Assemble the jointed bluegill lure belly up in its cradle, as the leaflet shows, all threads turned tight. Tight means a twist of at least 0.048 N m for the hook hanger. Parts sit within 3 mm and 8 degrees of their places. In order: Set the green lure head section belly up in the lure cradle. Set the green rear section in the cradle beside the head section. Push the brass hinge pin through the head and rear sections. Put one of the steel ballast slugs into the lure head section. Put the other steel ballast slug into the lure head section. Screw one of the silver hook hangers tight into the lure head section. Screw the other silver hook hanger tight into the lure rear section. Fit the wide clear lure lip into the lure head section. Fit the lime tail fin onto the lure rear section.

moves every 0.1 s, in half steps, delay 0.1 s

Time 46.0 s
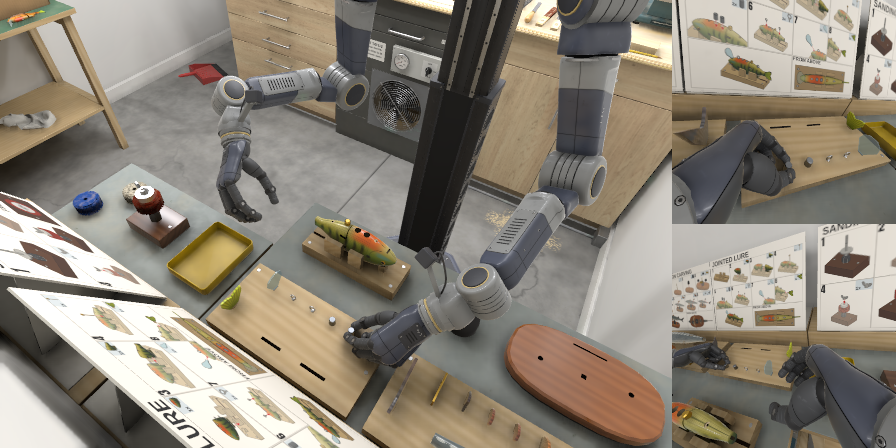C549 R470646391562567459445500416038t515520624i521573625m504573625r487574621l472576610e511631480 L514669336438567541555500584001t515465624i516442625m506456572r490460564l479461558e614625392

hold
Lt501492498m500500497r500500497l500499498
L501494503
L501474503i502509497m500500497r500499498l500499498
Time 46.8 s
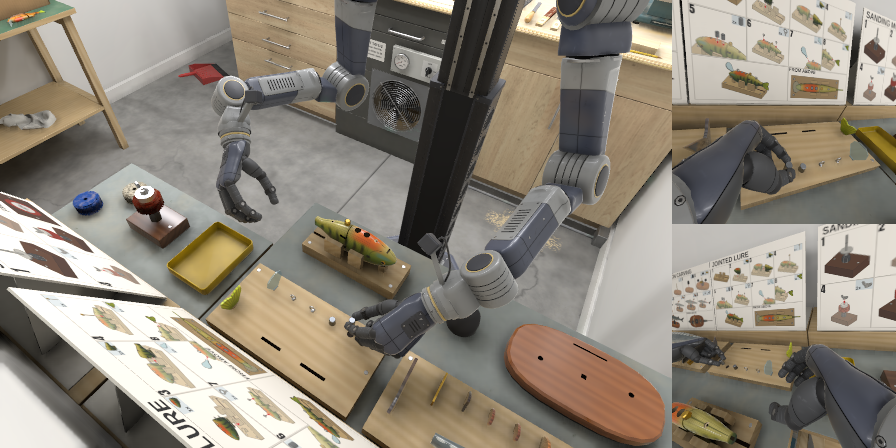C549 R470646391562567459445500416038t515520624i521573625m504573625r487574621l472576610e511631480 L515660338438567541555500584001t515465625i516442626m506456567r490459559l478460553e617626394

L529438589500502500500
L530444593
L530450591
L530468585
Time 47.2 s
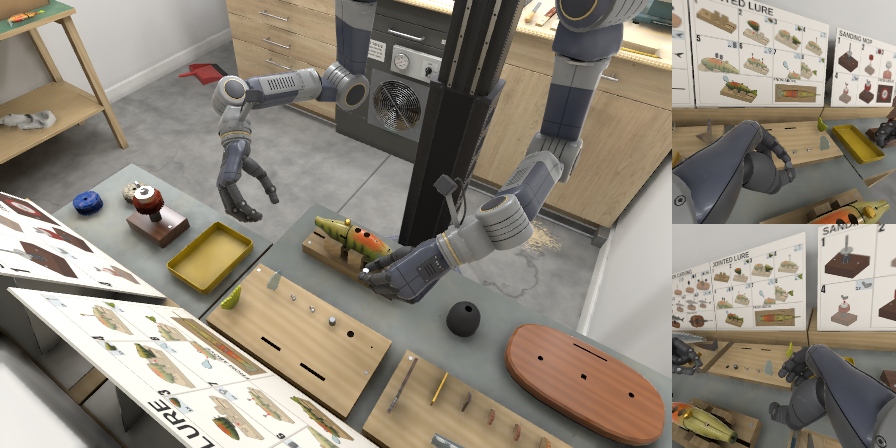C549 R470646391562567459445500416038t515520624i521573625m504573625r487574621l472576610e511631480 L521647356438567540555500584001t515465625i517443626m506456566r490459559l478460553e614631418

L529488576
L522500557
L516504536e465478552
L509504518e482488524
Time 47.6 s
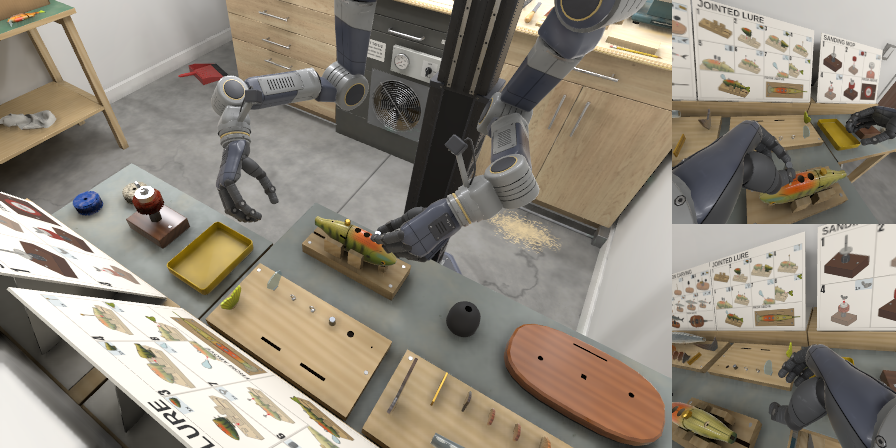C549 R470646391562567459445500416038t515520624i521573625m504573625r487574621l472576610e511631480 L527643372438567540555500584001t515465625i517443626m506456566r490459559l478460553e595626446

Le496498505
L504500501
hold
hold
